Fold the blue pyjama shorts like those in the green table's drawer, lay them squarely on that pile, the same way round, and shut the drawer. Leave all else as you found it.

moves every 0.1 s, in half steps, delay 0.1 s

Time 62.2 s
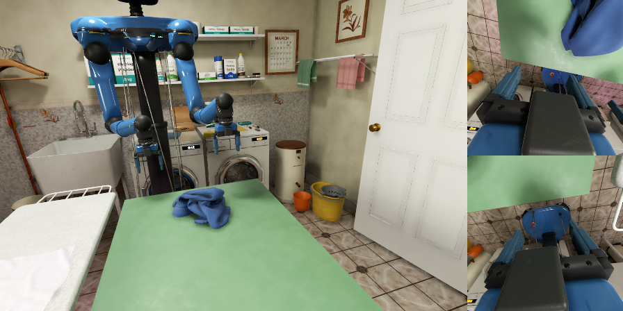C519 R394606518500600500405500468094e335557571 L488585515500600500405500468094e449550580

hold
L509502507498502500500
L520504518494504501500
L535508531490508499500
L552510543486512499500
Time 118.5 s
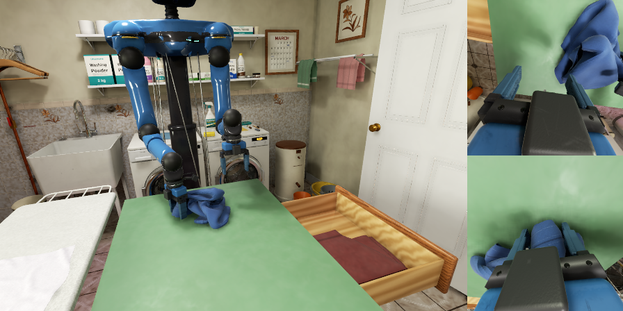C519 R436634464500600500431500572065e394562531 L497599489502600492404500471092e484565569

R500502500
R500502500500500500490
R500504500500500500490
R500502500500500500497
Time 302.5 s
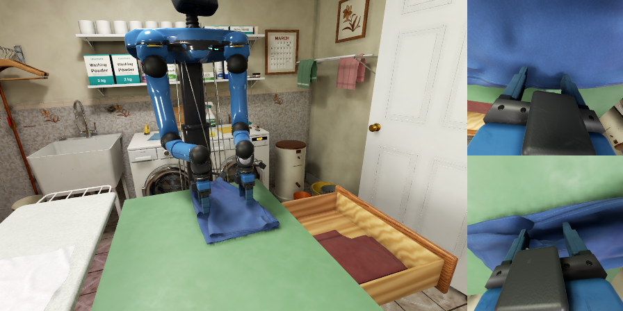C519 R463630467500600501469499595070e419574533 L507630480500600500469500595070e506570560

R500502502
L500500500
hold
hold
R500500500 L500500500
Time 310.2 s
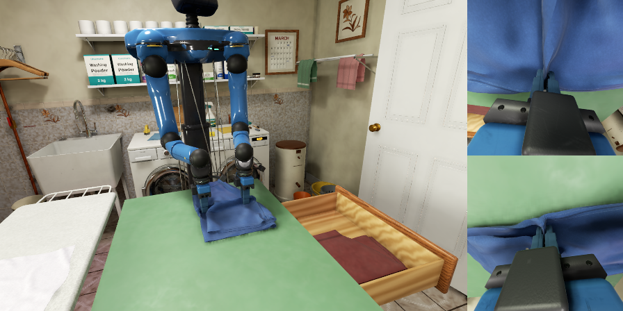C519 R463633467500600500470500595007e419574533 L507633480500600500470500595010e505570560

hold
R500510500
hold
hold
R500508500
hold
hold
hold
hold
R498510500
hold
hold
R500508500
hold
R500510500
hold
hold
hold
R498508500
hold
R500510500
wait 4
R498508500
hold
hold
R500500500 L502504502
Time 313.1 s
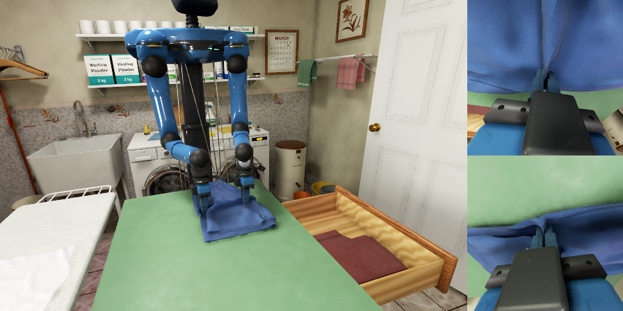C519 R463633467500600500469500595007e419574533 L507633480500600500470500595010e505570560

R500490500 L502494502
R500478500 L502482500
R500466500 L502470500
R500462500 L502464500
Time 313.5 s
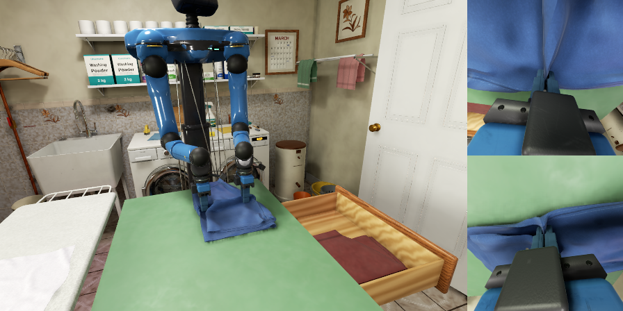C519 R463630467500600500470500595006e419574533 L507630480500600500470500595009e505571560

R500462500 L500464502
R500462500 L500464502
R500462500 L500464500
R500470500 L500470498
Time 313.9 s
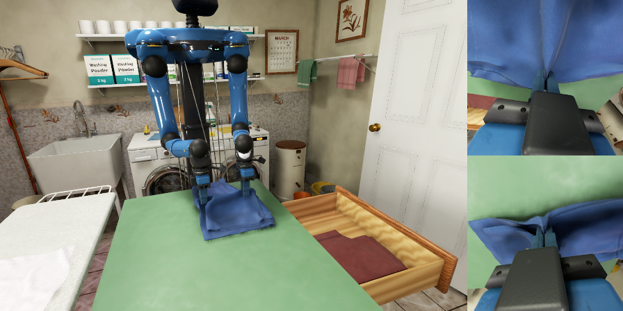C519 R463621467500600500470500595006e419574533 L507621480500600499470501595009e505570560

R500480500 L500480500
R500490500 L500490500
hold
hold
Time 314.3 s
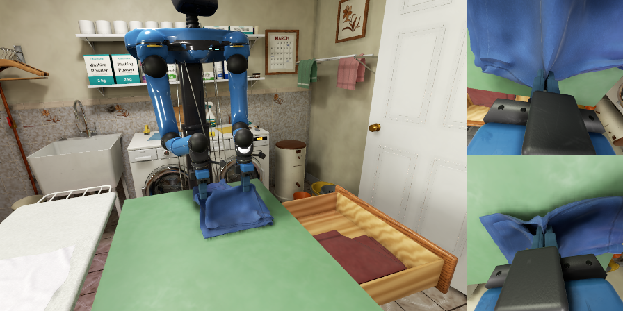C519 R463617467500600500470500595006e419573532 L507618480500600500470500595009e505570559

hold
hold
R500490500498500500500 L500490502498500500500
R500480500494500499500 L500480502496500498500
R498470502492502497500 L500468502492500497500
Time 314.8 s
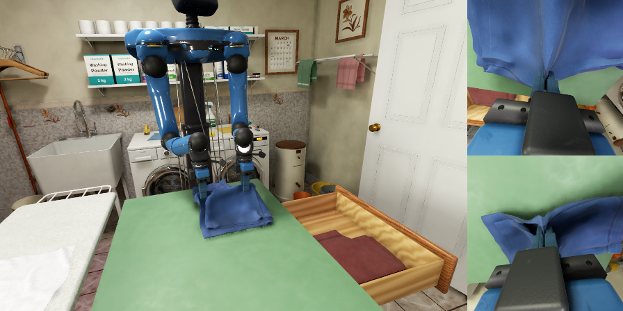C519 R463615467501600498470502595006e419574533 L507616480501600498470502595009e505570560

R498462502490502497500 L500462502490500497500
R500458500490500497500 L500458502490500497500
R500458500490500497500 L500456500490500497500
R500458500490500497500 L500458500490500497500
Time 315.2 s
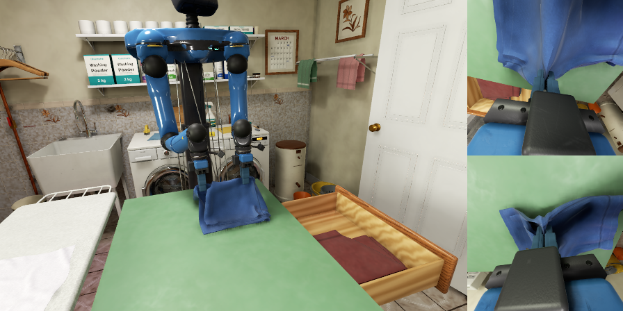C519 R463606467503599490470510595006e418574535 L507606480503599490470511595009e505571563

R500458500488500497500 L500460500490500497500
R500458500486500497500 L500458500487500495500
R500456500485500495500 L500456500485500495500
R500456500485500495500 L500456500483500496500
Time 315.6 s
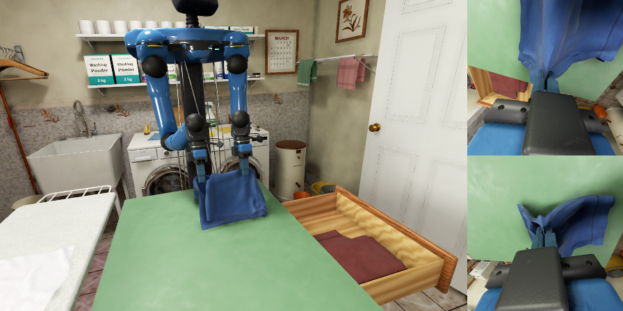C519 R463598467506598481471520594006e418575536 L507598480505598482471519594009e505572564

R500458500483500496500 L500456500483500494500
R500458500482500496500 L502458500483500494500
R500456498481500494500 L502456498481500494500
R502454498481500494500 L502456498481498494500
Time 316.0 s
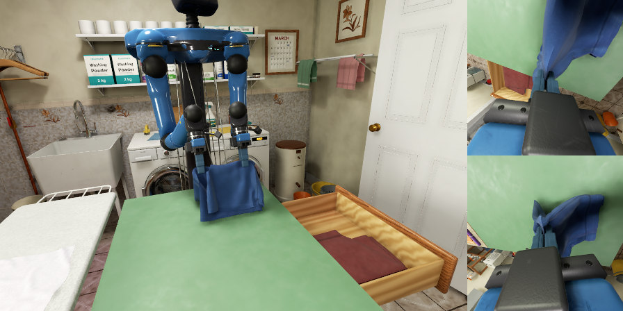C519 R463587467510594467472534590006e416575539 L507587480510594467472534590008e504573568

R502456498482500496500 L500456498483498494500
R502456496482500496500 L500456496481500494500
R502456496481500494500 L502456496481500494500
R502454496481500494500 L504456496481500494500
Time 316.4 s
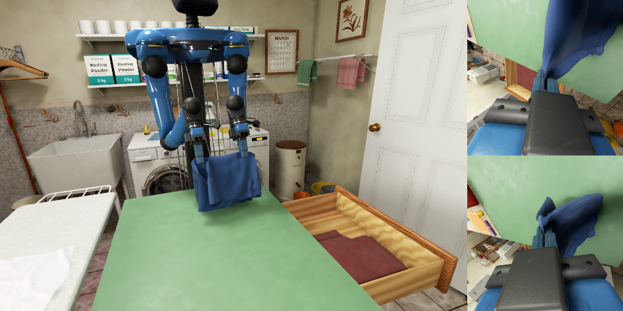C519 R464578466514588454474548584006e415576541 L507578479514588455473548584008e503574570

R501454494481500494500 L501454494481500494500
R501454494481502494500 L501454494481500494500
R501456494482502496500 L501456494481500494500
R502464496485500495500 L502464496485500495500
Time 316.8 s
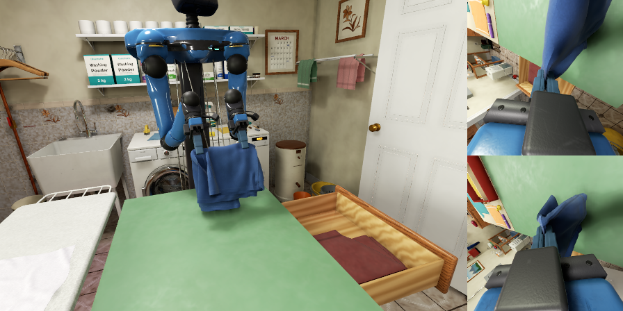C519 R464568464517580442476560576006e416576542 L508568478518580443476560576008e503574571

R502474496490500497500 L502474498490500497500
R500486498494500499500 L502486498
L500496500498500498500
R500500500 L500500500
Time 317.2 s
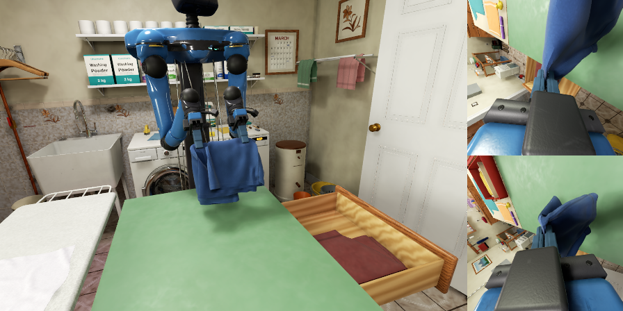C519 R464564464519577439477564573006e416576542 L508564477519577439477564573008e503574571

hold
hold
hold
hold
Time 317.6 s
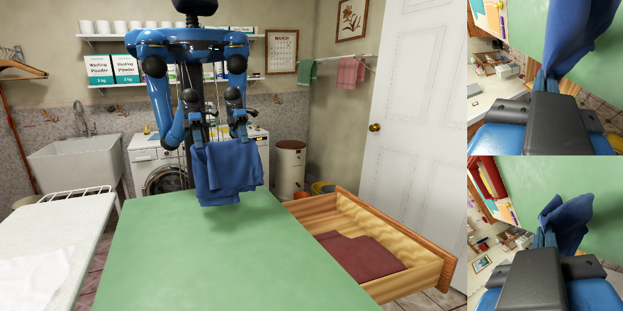C519 R464564464519577439477564573006e416576542 L508565477519577439477564573008e502574571

hold
L500498502
hold
hold
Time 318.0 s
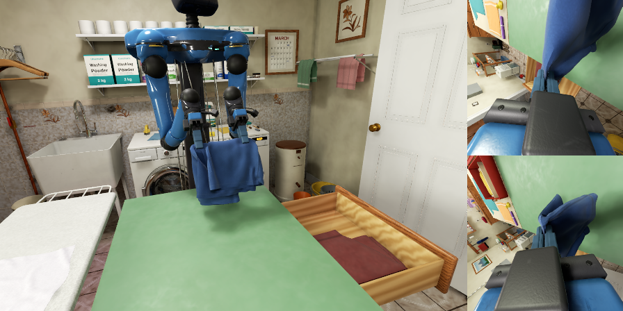C519 R464564464519577439477564573006e416576542 L508564477519577439477564573008e503574571

hold
hold
hold
hold
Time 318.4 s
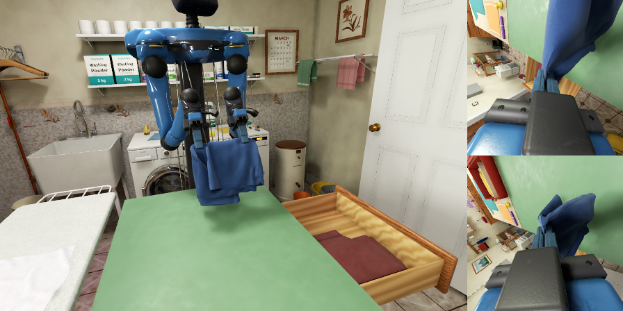C519 R464564464519577439477564573006e416576542 L508565477519577439477564573008e503574571

hold
hold
hold
hold
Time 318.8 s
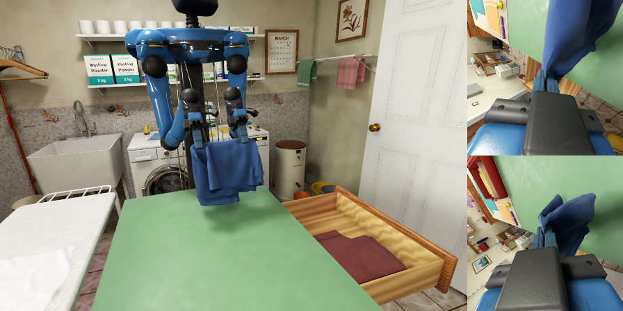C519 R464564464519577439477564573006e416576542 L508565477519577439477564573008e503574571

hold
hold
hold
hold
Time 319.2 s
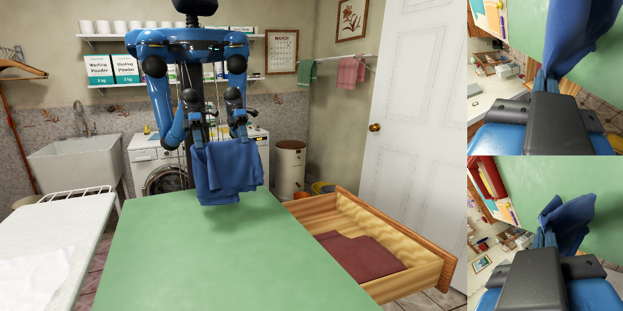C519 R464564464519577439477564573006e416576542 L508565477519577439477564573008e503574571

hold
hold
hold
hold
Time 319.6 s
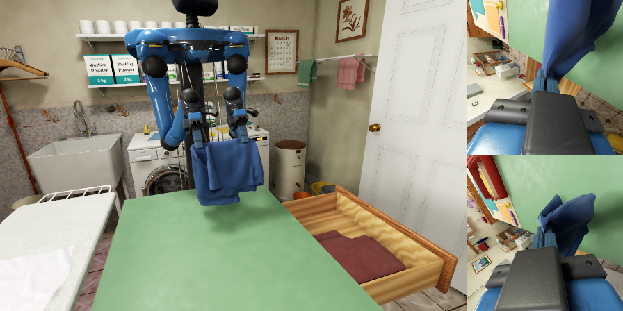C519 R464564464519577439477564573006e416576542 L508565477519577439477564573008e503574571

hold
hold
hold
hold
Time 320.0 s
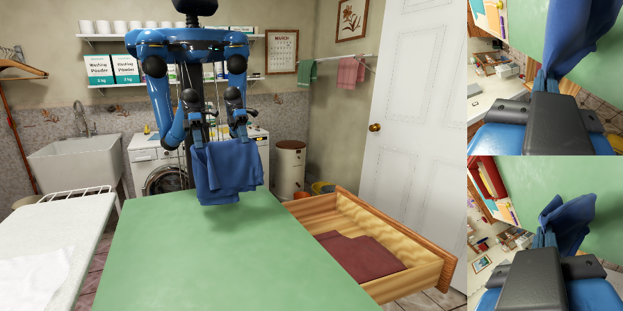C519 R464564464519577439477564573006e416576542 L508565477519577439477564573008e503574571

hold
hold
hold
hold
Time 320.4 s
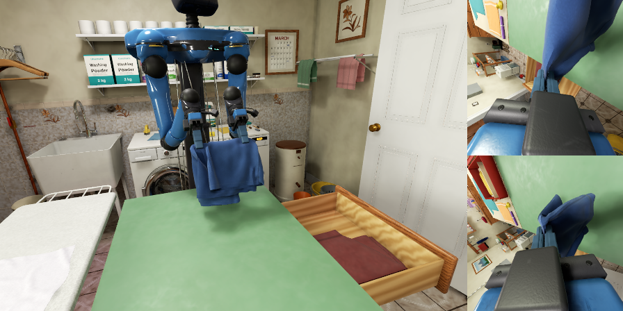C519 R464564464519577439477564573006e416576542 L508565477519577439477564573008e503574571

hold
hold
hold
B500503500
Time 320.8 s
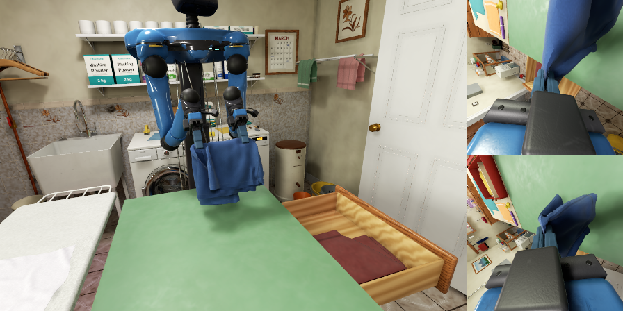C519 R464564464519577439477564573006e416576542 L508565477519577439477564573008e503574571

B500506499
L502498502 B500507499
hold
hold
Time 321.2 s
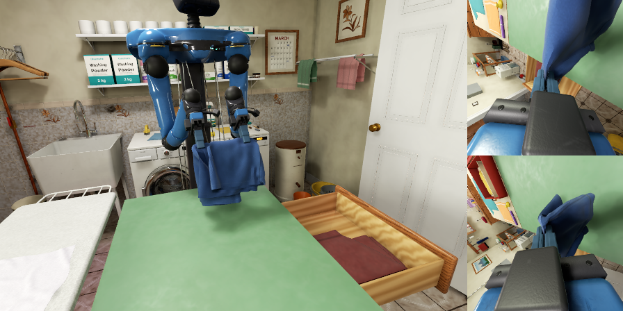C519 R467564465518577439477564573006e418576543 L511564478519577439477564573008e505574572

B500501500
B500502500
B500503500
B499505500
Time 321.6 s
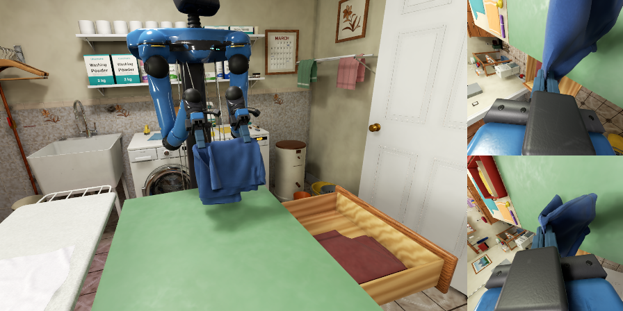C519 R466565465519577439477564573006e418576543 L510564478519577439477564573008e505574572

B499506499
B500506499
B500506500
B500507499
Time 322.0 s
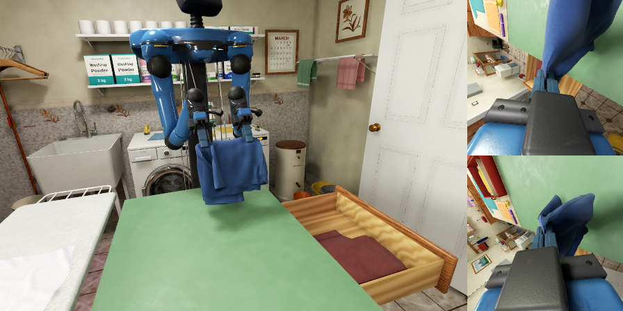C519 R469564466518577439477564573006e421576544 L513564480519577439477564573008e508574573

B500508499
B500509499
B499509499
B499509499
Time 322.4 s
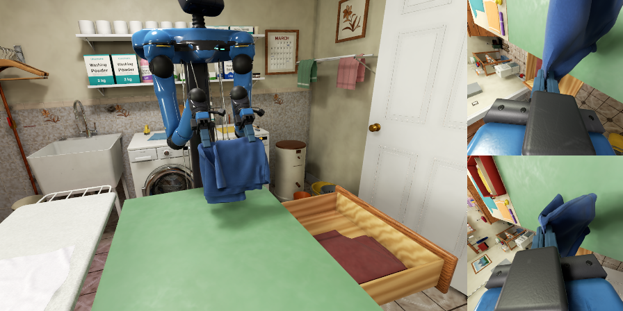C519 R472565467518577439478564573006e424576546 L516565481519577439477564573008e511574574

B500510500
B500511499
B500510499
B500510499
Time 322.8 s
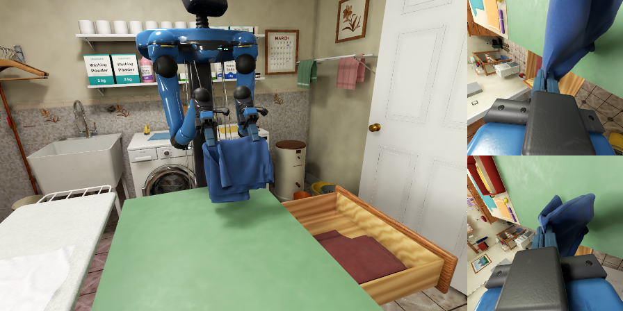C519 R476564469518577439478564574006e428576548 L520564482519577439478564573008e515574576

B500510499
B499511499
B499511499
B500510499
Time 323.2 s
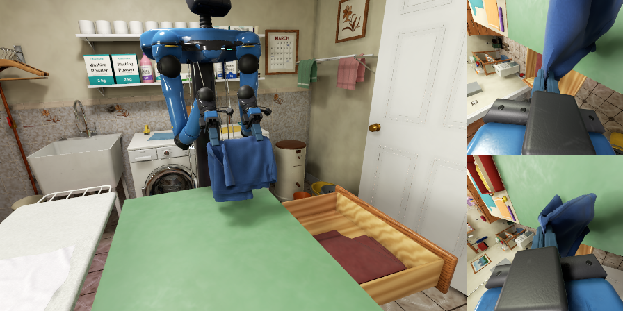C519 R480565471518577438478564574006e432576550 L524564484519577439478564574008e519574578

B500509499
B499510499
B499510499
B500508500
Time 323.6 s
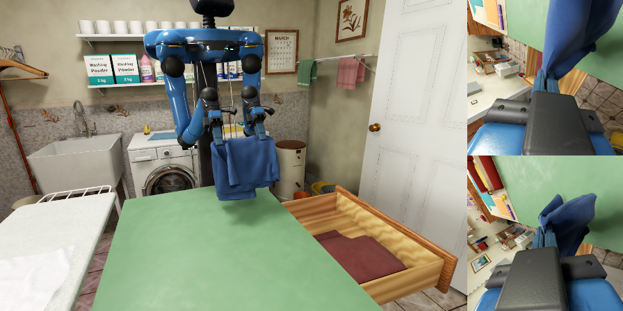C519 R483565473518577438478564574006e436576552 L528565486519577439478564574008e523574580

B500508500
B500508499
B500507499
B500505500
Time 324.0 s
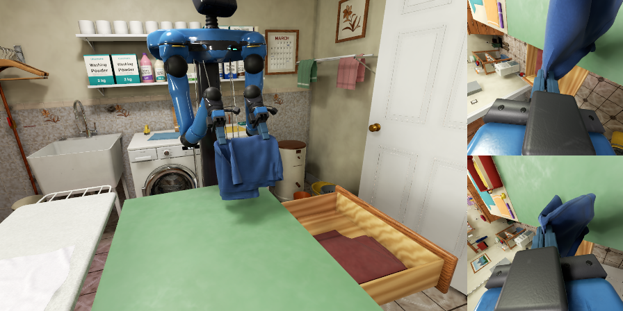C519 R486564474518577438478564574006e438576553 L530564487518577439478564574008e526574580

B500505500
B500504499
B500504499
hold
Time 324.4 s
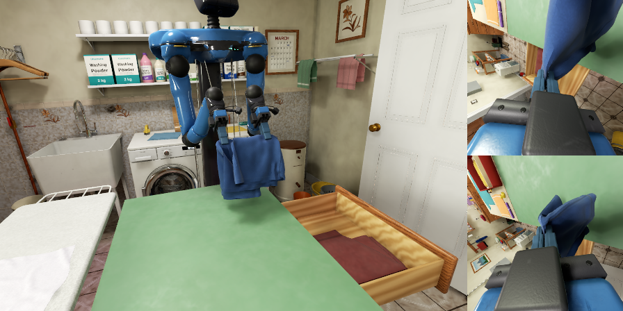C519 R488564475517577438479564574006e441576554 L532564488518577439478564574008e528574581

B500502500
hold
hold
hold
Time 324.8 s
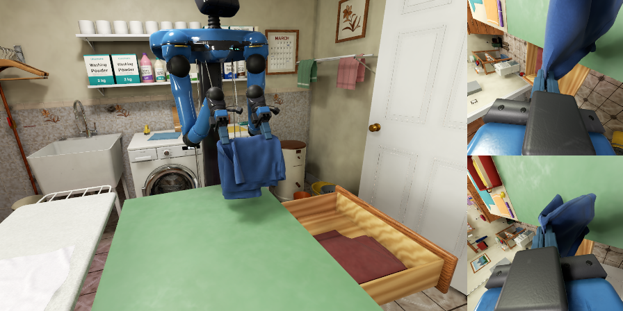C519 R489564475517577438479564574006e441576554 L533564488518577439478564574008e529574582

hold
hold
hold
hold
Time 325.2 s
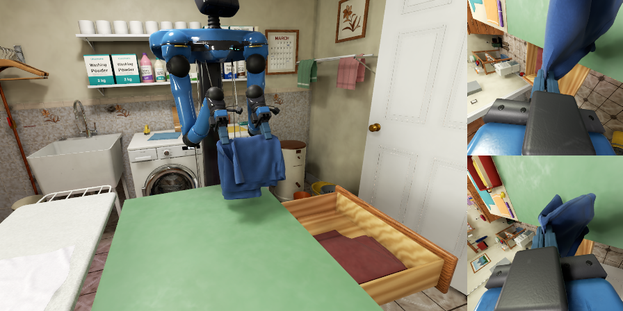C519 R488564475517577438479564574006e441576554 L533564488518577439478564574008e529574581

hold
hold
hold
hold
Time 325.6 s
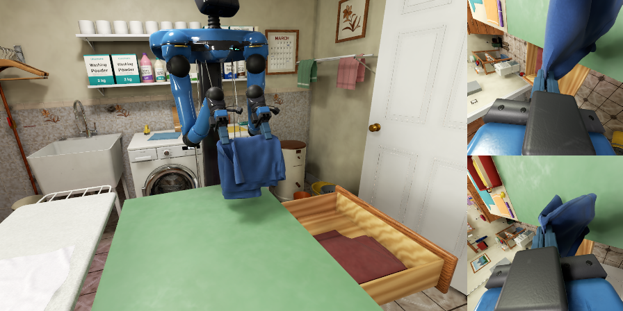C519 R488564475517577438479564574006e441576554 L533564488518577439478564574008e529574581

hold
hold
hold
hold
hold
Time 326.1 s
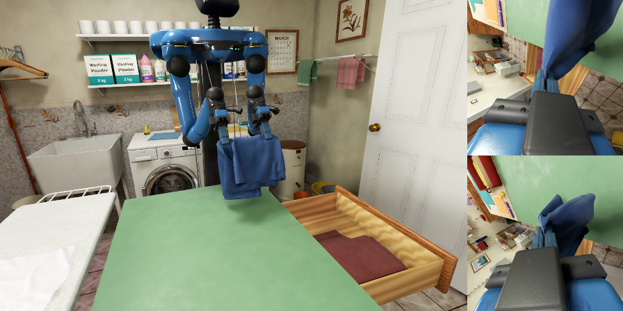C519 R488564475517577438479564574006e441576554 L533564488518577439478564574008e529574581

hold
hold
hold
hold
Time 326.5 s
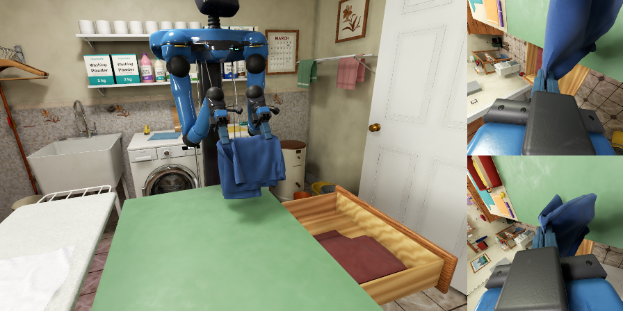C519 R488564475517577438479564574006e441576554 L533564488518577439478564574008e529574581

hold
B499501500
B492506497
B483514494
B475521492
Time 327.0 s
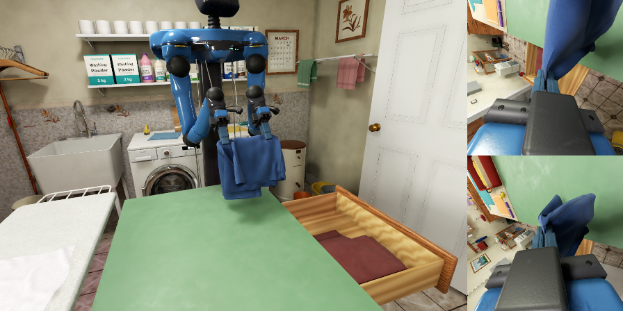C519 R488565476517577439479564574006e441576556 L532565488518577439479564574008e529574583

B472524491
B474522492
B482515494
B493507497
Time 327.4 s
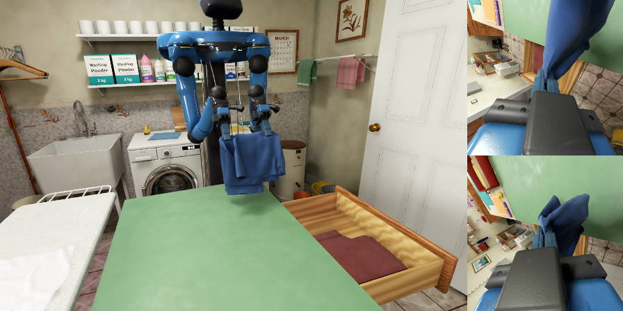C519 R491564493515576437481565574006e446576573 L535564505516576438480565574008e534574598

B500505499
B502512499
B503522498
B503532497
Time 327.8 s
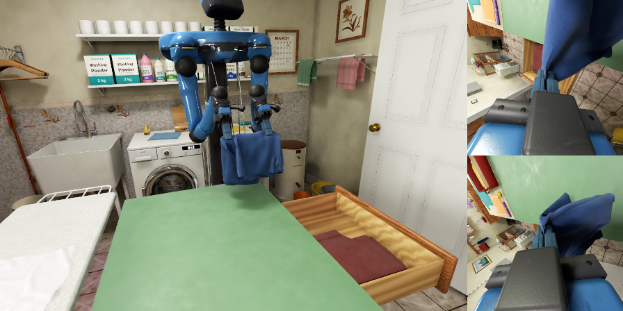C519 R492565492516577438482564575006e451576574 L537565503517577438481564575008e539574598

B502540497
B503547496
B504552495
B505556494
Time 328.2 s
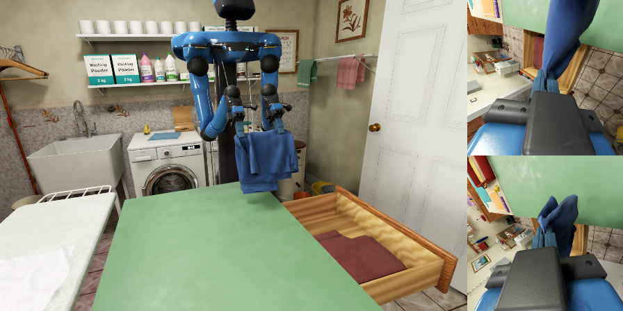C519 R511564499515577437482564574006e470576580 L555564510515577438482564574008e559574603

B505558494
B506560495
B505560495
B505558494
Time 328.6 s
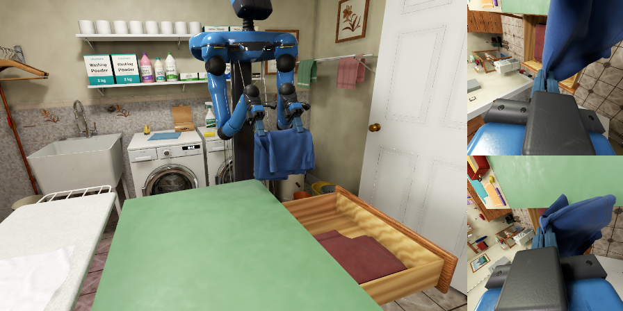C519 R534565504514577437483564575006e495576587 L579565513514577438483564575008e584574608

B504555495
B504551496
B504545496
B503537496
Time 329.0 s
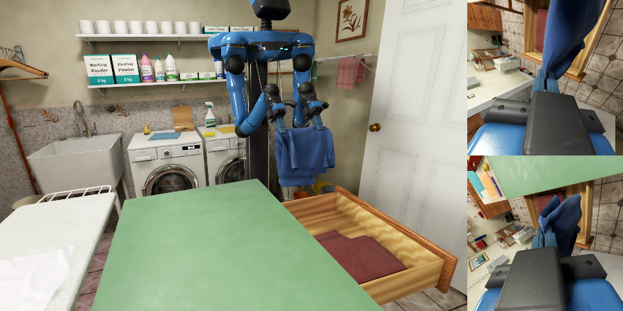C519 R556564509512577437484564575006e517576592 L601564518513577437484564575008e606574612

B502529497
B502520498
B501511499
B501504500
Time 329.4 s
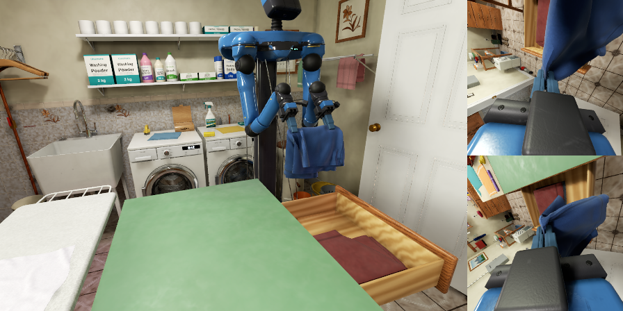C519 R567564512512577437485564575006e526576595 L612564521512577437485564575008e615574614

B504501499
B509502498
B514504498
B518506498
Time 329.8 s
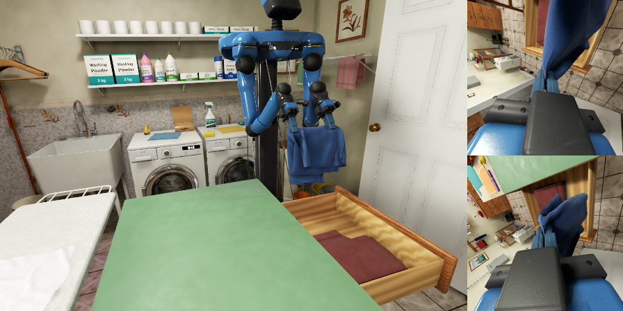C519 R566564510512577437486564575006e527576593 L611564519513577437485564575008e616574612

B523507497
B527509496
B530509495
B532510495
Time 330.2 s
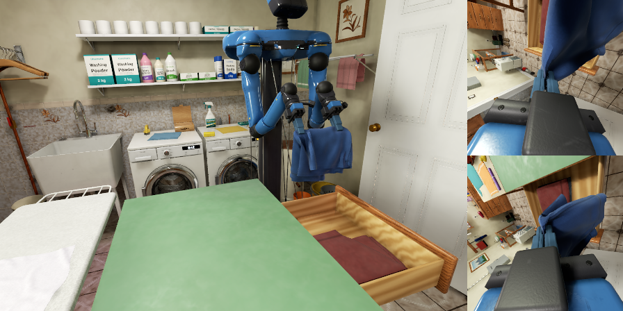C519 R572564500511577437486564575006e534576582 L617564508512577437486564575008e624574600

B534510495
B536511494
B537511494
B538512494
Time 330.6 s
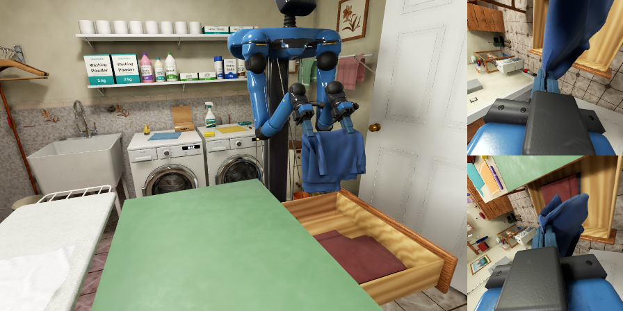C519 R578564486510577437488564576006e542576568 L623564493511577437487564576008e632574585

B537511494
B536511494
B534510495
B532510495
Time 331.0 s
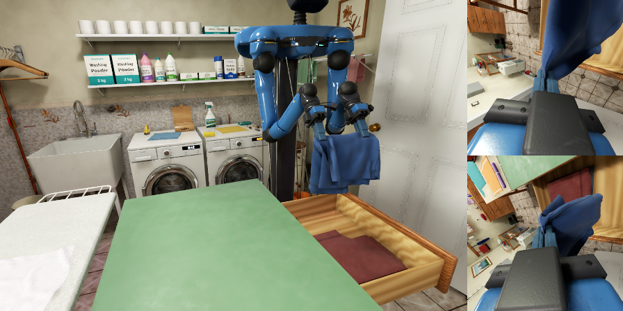C519 R585565471509577437489564576006e550576555 L630565478510577437489564576008e640574570

B529509495
B526508496
B522507497
B517506497
